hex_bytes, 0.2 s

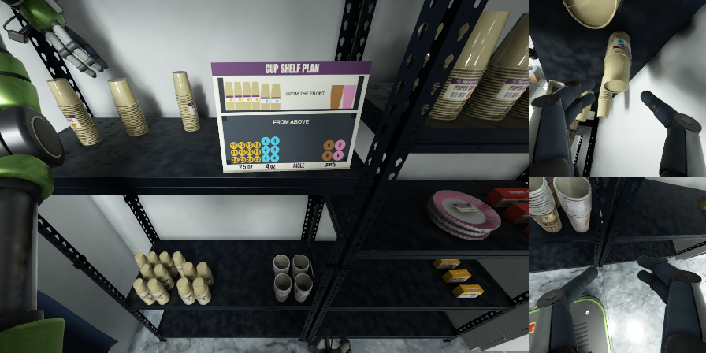R 217 841 190, 32 73 60, 94 -32 -11, 55, tips 0 -37 146, 12 35 146, -12 36 146. L -429 94 581, 47 87 17, -35 1 94, 64, tips 0 41 145, 12 -40 147, -12 -40 147. Base. Head 0 38. Camera 1597, 0 62 79, 100 0 0

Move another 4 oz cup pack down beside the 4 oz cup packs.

8008008008008008008F08008008008008008008008008007F87F28A57F27F280D7D0800800800800800800800800800800800800800800
